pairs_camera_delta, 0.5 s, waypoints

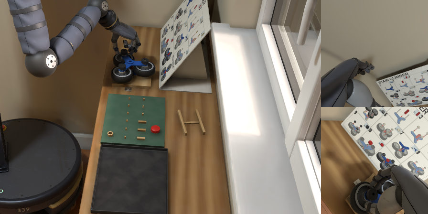R -134 -208 1800, -8 78 62, 94 -14 30, 35, tips 15 21 124, 24 71 125, 6 72 125, -10 40 64, -21 40 58. L 62 -645 1608, -8 78 63, -97 9 -24, 96, tips 15 12 123, 21 -106 124, 4 -106 125, -13 -107 122, -28 -104 102. Camera 1815, 8 -78 -63

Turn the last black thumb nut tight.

R: position x=-1 y=-1 z=+0 rotation rx=+5.2 ry=-46.8 rz=-37.2 grip=+1 thumb thumb_x=+0 thumb_y=+0 thumb_z=+0 index index_x=+0 index_y=+0 index_z=+0 middle middle_x=+0 middle_y=+0 middle_z=+0 ring ring_x=+0 ring_y=+0 ring_z=+2 little little_x=+1 little_y=-1 little_z=+2 | L: position x=+1 y=+0 z=+0
